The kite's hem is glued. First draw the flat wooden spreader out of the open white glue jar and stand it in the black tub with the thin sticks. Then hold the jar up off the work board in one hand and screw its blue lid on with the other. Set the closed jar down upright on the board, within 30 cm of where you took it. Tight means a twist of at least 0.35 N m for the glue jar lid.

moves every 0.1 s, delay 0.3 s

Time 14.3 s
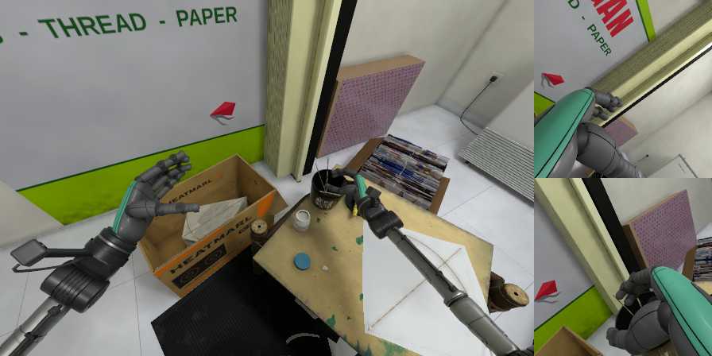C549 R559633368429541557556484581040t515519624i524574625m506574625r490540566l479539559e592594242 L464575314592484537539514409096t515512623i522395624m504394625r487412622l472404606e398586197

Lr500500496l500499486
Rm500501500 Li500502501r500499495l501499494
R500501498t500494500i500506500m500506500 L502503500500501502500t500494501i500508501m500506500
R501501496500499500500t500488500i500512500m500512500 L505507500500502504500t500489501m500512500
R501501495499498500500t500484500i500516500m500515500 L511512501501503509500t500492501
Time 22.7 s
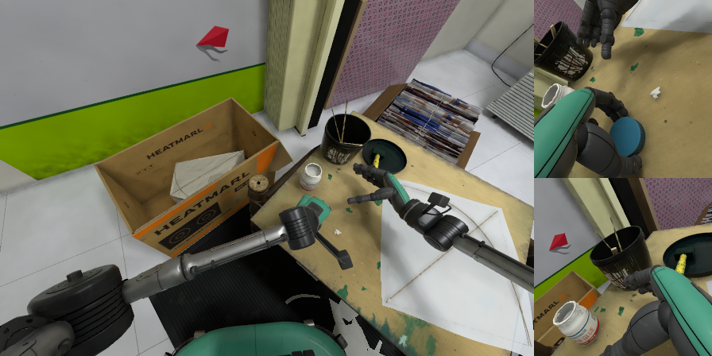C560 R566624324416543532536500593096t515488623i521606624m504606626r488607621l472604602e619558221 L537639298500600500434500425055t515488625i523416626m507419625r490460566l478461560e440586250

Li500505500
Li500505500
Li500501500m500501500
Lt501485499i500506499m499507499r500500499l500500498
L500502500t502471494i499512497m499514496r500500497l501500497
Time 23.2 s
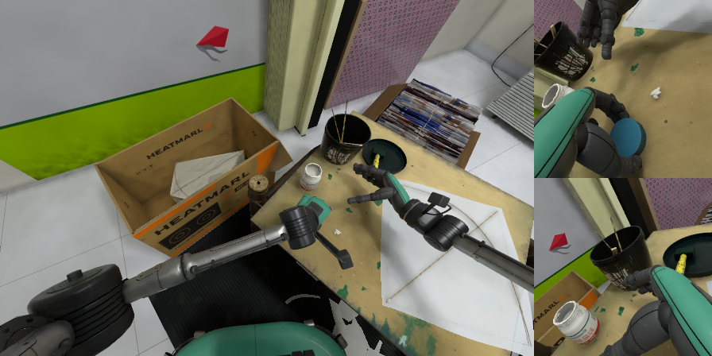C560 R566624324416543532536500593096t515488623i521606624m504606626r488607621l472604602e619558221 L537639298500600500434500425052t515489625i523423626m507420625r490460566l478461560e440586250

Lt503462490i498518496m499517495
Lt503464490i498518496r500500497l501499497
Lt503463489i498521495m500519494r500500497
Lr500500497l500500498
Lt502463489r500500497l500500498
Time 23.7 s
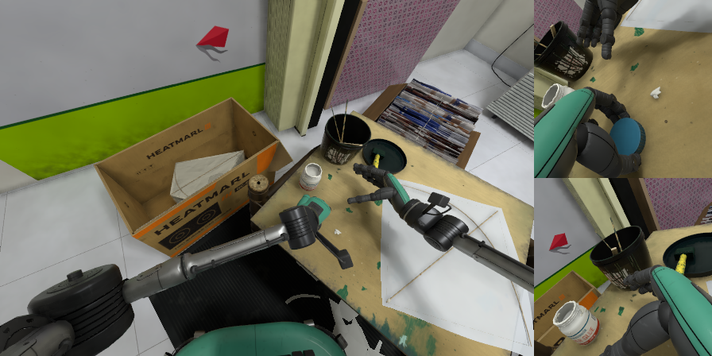C560 R566624324416543532536500593096t515488623i521606624m504606626r488607621l472604602e619558221 L537639298500600500434500425046t515485624i524425625m506423625r490460564l479461558e440586250

Rt500507502i500498501m500498500r500497500l500498501 L500500499
R496503501t500509501i500492501m500492499r500491500l500494503 L500494499r500499497l500499498
R491504502i500489501m500489500r500488500l500492504 L500486500
R486506504t500504500i500495500m500495500r500495500 L500472501
R482507506t500504500i500496500m500495500r500496500l500496502 L500460500500499500500r499499499l500499498
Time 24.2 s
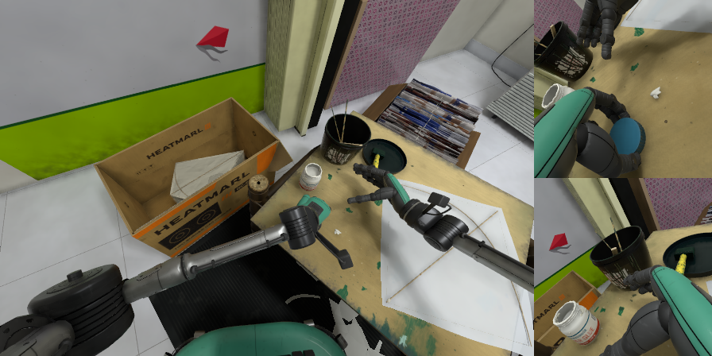C560 R566624324416543532536500593096t515489623i521605624m504605626r488606621l472604603e619558221 L537639298500600500434500425046t515485624i524425625m506423625r491460559l479460554e440586250

R478508507t500508501m500498500 L498451500500495500500e500492511
R475509508500501499500t500502500i500498500 L496448499500491501500e502492511
R473510508t500505500i500498500m500498500 L493444499500488501500r500499499e505492511
R473510508t500498500i500500499m500499500 L490444498500486500500e508494510
R475508508t500498500i500501500 L486445498500484500500e509494510
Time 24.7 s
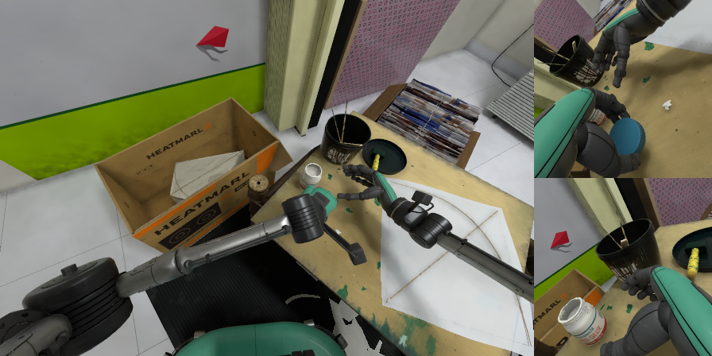C560 R559626327416543532535500593078t515501625i521594626m504594625r488594621l472595607e616564222 L536623298500600500436500423046t515485624i524425625m506423625r490458557l478459551e439584253

R478507507i500501500 L485449498500484500500e511493510
R480505506 L487460498500487501500
R482504506 L490474499500491501500
R485504505 L495488499
R488503505
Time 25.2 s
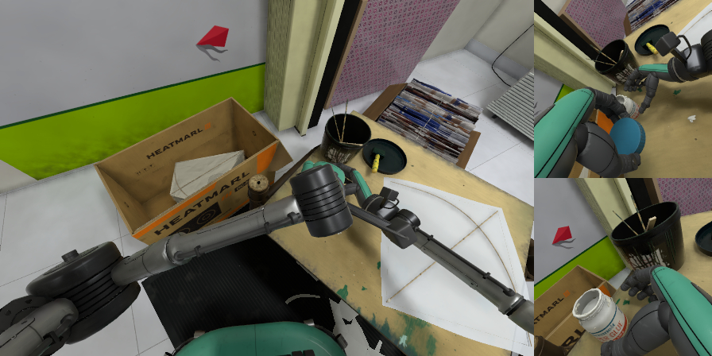C560 R546630331416544533536500593077t515501625i521594625m504593625r488594621l472595607e608574223 L531596297501600500457501410046t515485624i524425625m506423625r490458556l478459551e442581257

R490502504
R493502502
R496502501 L500501500500499500500
hold
hold
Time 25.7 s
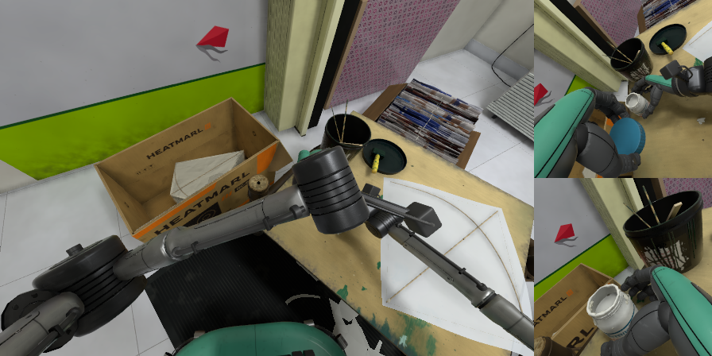C560 R539631334416544533536500593077t515501625i521593625m504593625r488594621l472595607e603578225 L528588297500600500464500407046t515485624i524425625m506423625r490458556l478459551e444580259

hold
Rt500503500i500495500m500495500r500495500l500490502
hold
Rt500503500i500495500m500495500r500495500l500492501
Rt500503500i500495500m500495500r500495500l500494500
Rt500503500i500495500m500495500r500495500l500495500
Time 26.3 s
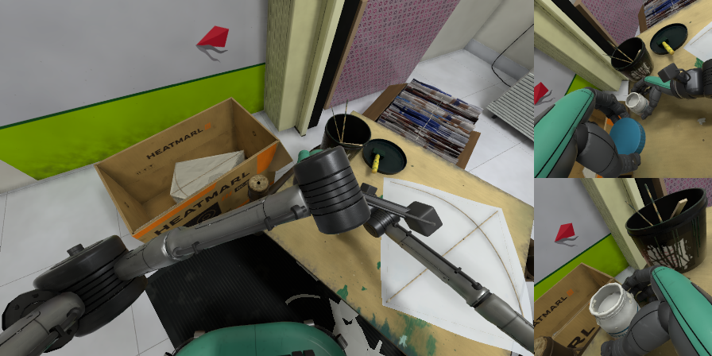C560 R538632334416544533536500593073t515502625i521590625m504591625r488591621l472588609e602579225 L528589297500600500465500406046t515485624i524425625m506423625r490458556l478459551e444580259

Rt500503500i500495500m500495500r500495500l500495500
Rt500503500i500495500m500495500r500495500l500495500
Rt500503500i500495500m500495500r500495500l500495500
Rt500504500i500495500m500495500r500495500l500495500
Rt500504500i500495500m500499500r500495500l500495500
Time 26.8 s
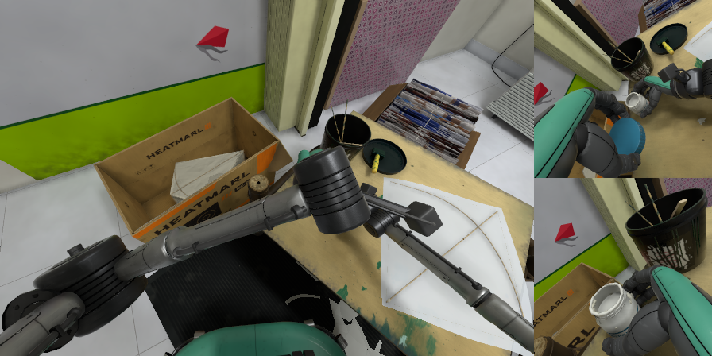C560 R538632334416544533536500593061t515507625i521583625m504583625r488583621l472578609e602579225 L528589297500600500465500406046t515485624i524425625m506423625r490458556l478459551e444580259

Rt500499500i500499500m500501500r500495500l500495500
Rt501513499i500494499m500496499l500503500
Rt502528496i500487498m500492499
Rt503539491i500481496m500490498r500496499
Rt502537491r500495499
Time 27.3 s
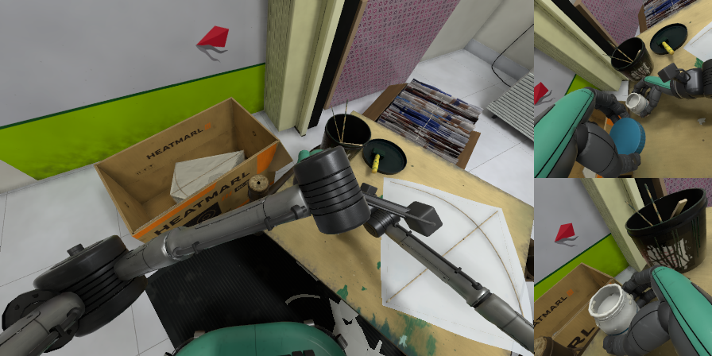C560 R538632334416544533536500593055t515508625i521578625m504580625r488576622l472570609e602579225 L528589297500600500465500406046t515485624i524425625m506423625r490458556l478459551e444580259

Rt502539490i499478495m500487497l500497500
Rt502538490
hold
Rm501487497
hold
R500501500499500500500
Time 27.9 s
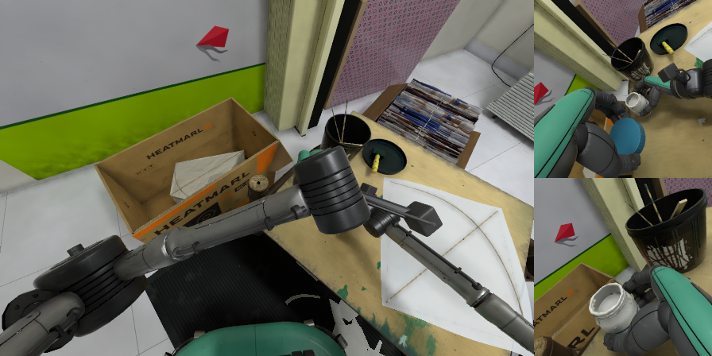C560 R538632334416544533536499593050t516512625i521577625m503578625r488576621l472572609e602579225 L528589297500600500465500406046t515485624i524425625m506423625r490458556l478459551e444580259

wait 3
R500501499
Rt501538490
hold
hold
R499497500 L498500500500498500500
R499491499 L497500500500496500500
R499480499e514487501 L495500499500493500500
R498472496500501500500e520480502 L493500499500490500500
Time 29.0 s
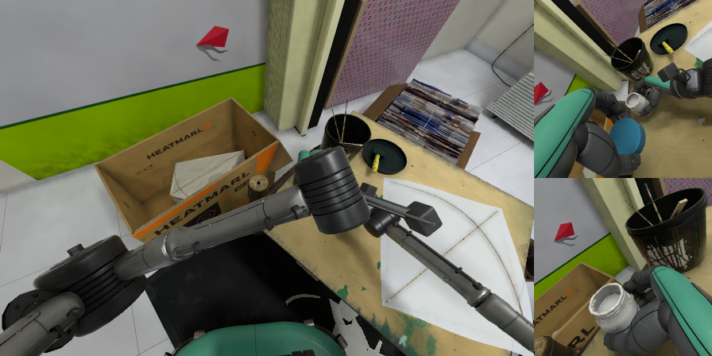C560 R538632334416544533536500593050t516512625i521577625m504578625r488576621l472572609e602579225 L528589297500600500465500406046t515485624i524425625m506423625r490458556l478459551e444580259

R494462488500504500500e522478495 L491499499500488500500
R489454478501508500500e520480483 L490498499500487500500
R482462466501512500500e507493470 L489498498500486500500
R478478458500514500500e492507461 L489499498501485500500
R475487452500516500500e478516451 L490501499501487501500
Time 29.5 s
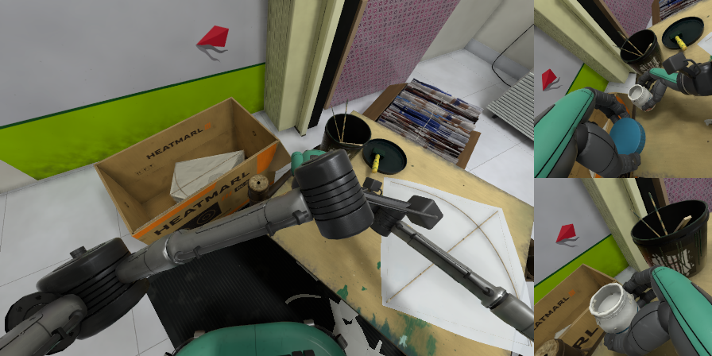C560 R537623332417545534538501592050t515512625i521577625m504578625r487576621l472572609e607574224 L525588297500600500478500403046t515485624i524425625m506423625r490458556l478459551e445581258

R474494449500517499500t500538490e466521444 L491503499500489501500
R473497448500517499500e457519441 L493505500500492500500
R474499451500516499500e455513445 L495507499500494500500
R480499462501512500500e462506456 L498508499500496500500
R486500474500508500500e469502467 L499509500
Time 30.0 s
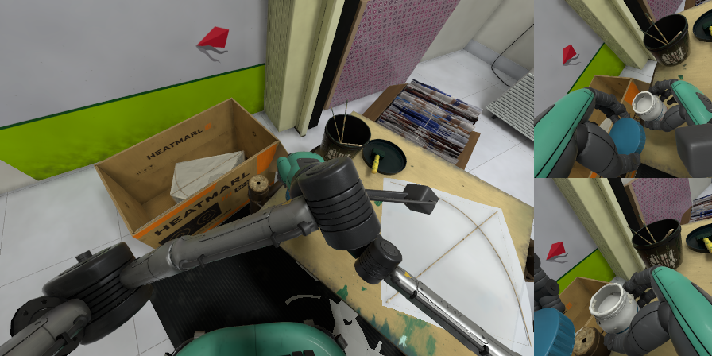C560 R527611312429546553560499580050t515512625i521577625m504578625r487576621l472572609e602577204 L520588297500600500500500400046t515485624i524425625m506423625r490458556l478459551e446582257

R493501487500504500500 L499509500
L499506500
R499502498 L500504499
L501502500
Lt504463489i497522495m500519495
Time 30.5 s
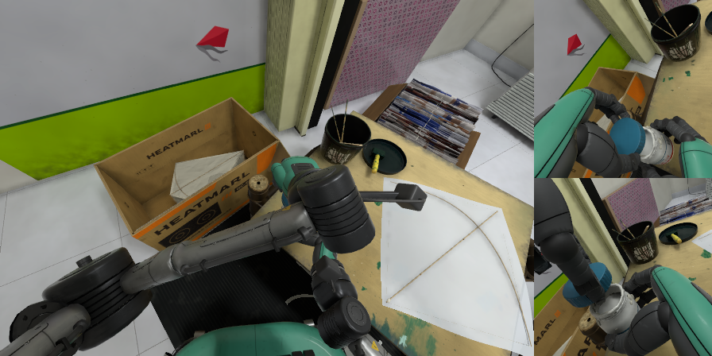C560 R519609296441546566574498567050t514512625i521577625m504578625r487576621l472572609e585581184 L518591297500600500507500400046t515485624i524425625m506423625r490458556l478459551e446583255

hold
hold
L501505497
Rt503538490 L503509494499500499500
L502510495
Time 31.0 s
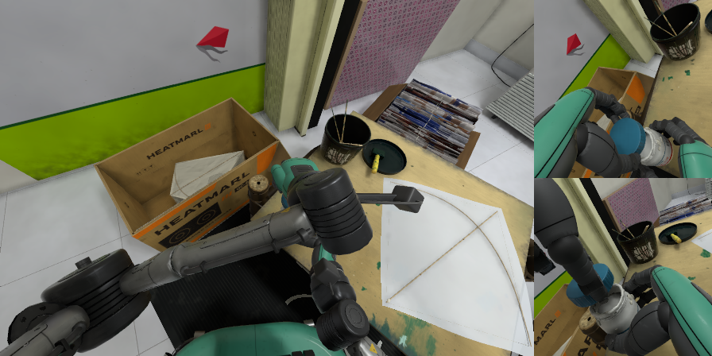C560 R519610296441546566574498567050t514512625i521577625m504578625r487576621l472572609e584580184 L518592297500600500507500400046t515485624i524425626m507423625r490458556l478459551e446583255

R500500500 L501508498
L500505500
hold
hold
hold
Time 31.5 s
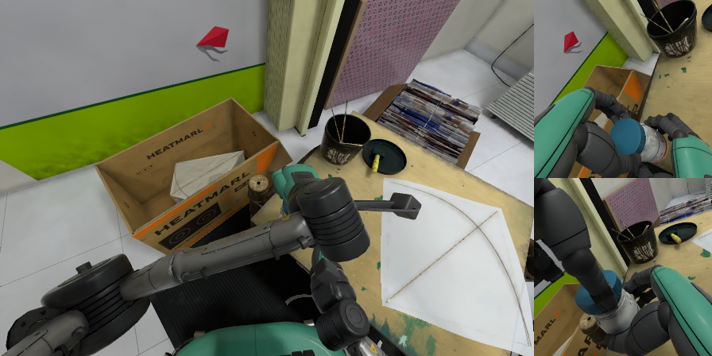C560 R519610296441546566574498567050t514512625i521577625m504578625r487576621l472572609e584580184 L519595295501600499507499400046t516485625i523425626m507423625r490458556l478459551e445584253

L500502500
hold
L500502500
L500502500
hold
L500503500
L500503500t502462489
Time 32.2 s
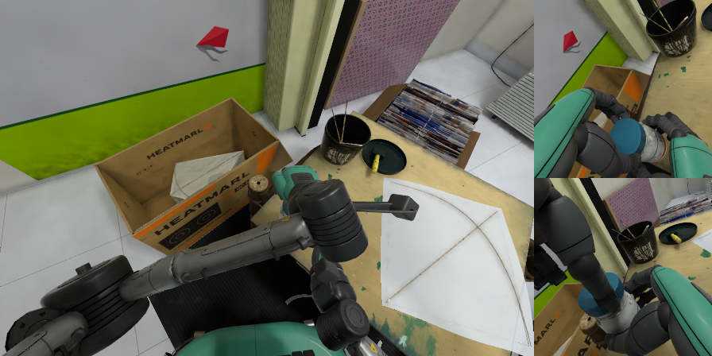C560 R519610296441546566574498567050t514512625i521577625m504578625r487576621l472572609e585580184 L519596295501600499507499400046t516485625i523425626m507423625r490458556l478459551e445585253

L500503500
L500504500
L500505500
L500506500
L500506500
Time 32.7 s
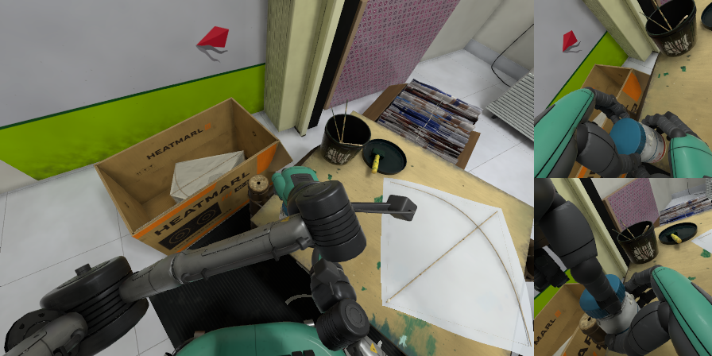C560 R519610296441546566574498567050t514512625i521577625m504578625r487576621l472572609e585580184 L519597296501600499507499400046t515485625i523425626m507423625r490458556l478459551e445585252

L500506500
L500506500
L500505500
L500506500
hold
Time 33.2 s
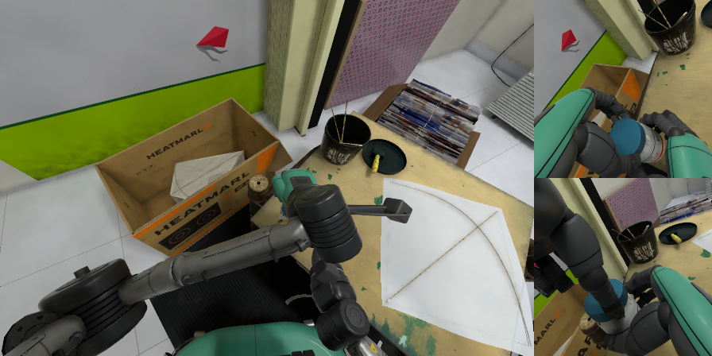C560 R519610296441546566574498567050t515512625i521577625m504578625r487576621l472572609e585580184 L519599296501600499507499400046t515485625i523425626m507423625r490458556l478459551e444585252

R500500500 L500500500
hold
hold
L500502499
R500501499
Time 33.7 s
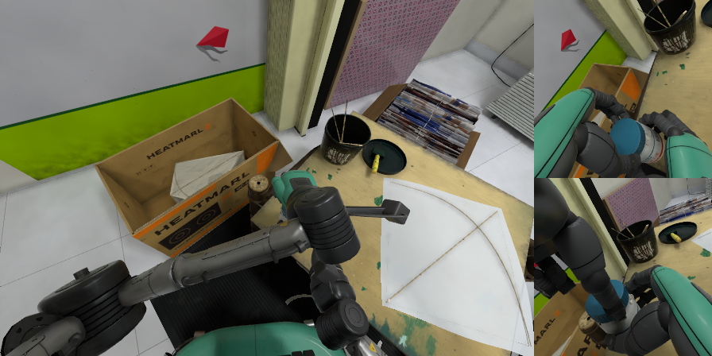C560 R519610296441546566574499567050t514512625i520577625m504578625r487576621l472572609e584581184 L519600296501600499507499400046t515485624i523425626m507423625r490458556l478459551e444586251

hold
L500501499500504500500
L500502500500513500500
L500502500500525499500
L500503500499538499500
L500502499500547500500
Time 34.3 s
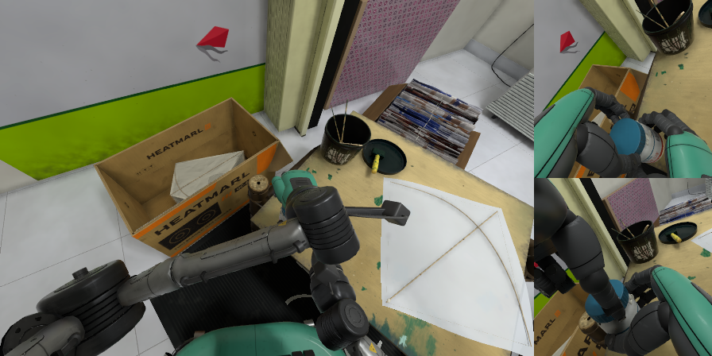C560 R519610296441546566574498567050t515512625i521577625m504578625r487576621l472572609e584581184 L519600296501600499503499400046t515485624i523425626m507423625r490458556l478459551e444586251

L500502499500552500500
L500502499499553499500
L499502500499553499500
L499502500499552499500
L499502500499552499500
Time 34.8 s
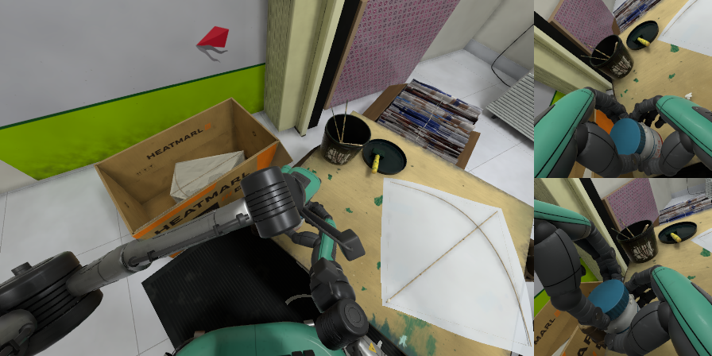C560 R519610296441546566574499567050t515512625i520577625m504578625r487576621l472572609e584581184 L520600295500600500436500423046t515486625i523425626m507424625r490458556l478459551e429582253

L499502500499552499500
L499503500499552499500
L499502500499553499500
L499502501500553499500
L500502501500553500500
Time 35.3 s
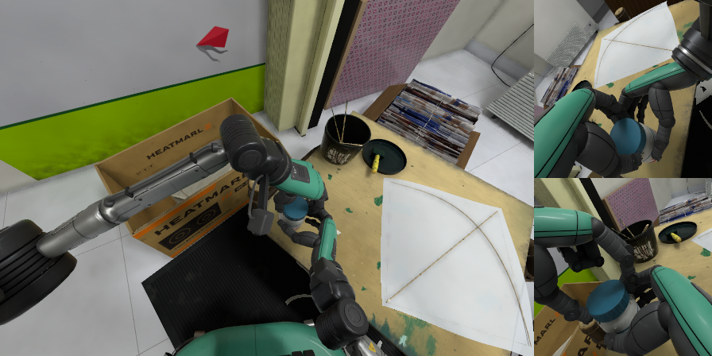C560 R519610296441546566574499567050t515512625i520577625m504578625r487576621l472572609e584581184 L520600295500600500400500502046t516486625i523425626m507424625r490458556l478459551e422573262

L500503501500553500500
L499502500500553500500
L499502501500552500500
L499502501500552501500
L499502501501553501500t500462489
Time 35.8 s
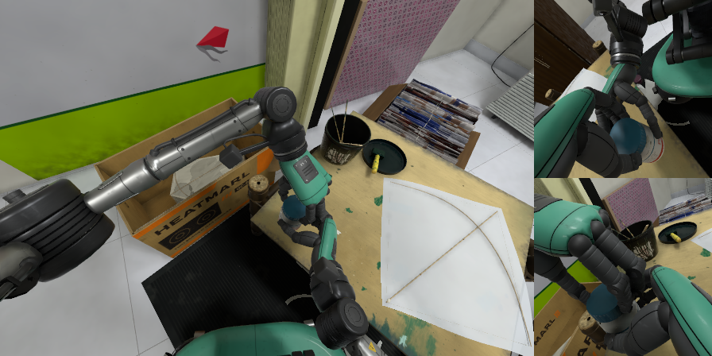C560 R519610296441546566574499567050t515512625i520577625m504578626r487576621l472572609e584581184 L520600295502600499440502580046t516486625i523425626m507424625r490458556l478459551e436564272

Rt501538490m500486496r501494499 L499501501501553501500
L500501501501553501500
L500502501501549501500
L499502502501540501500
L499502501500527500500
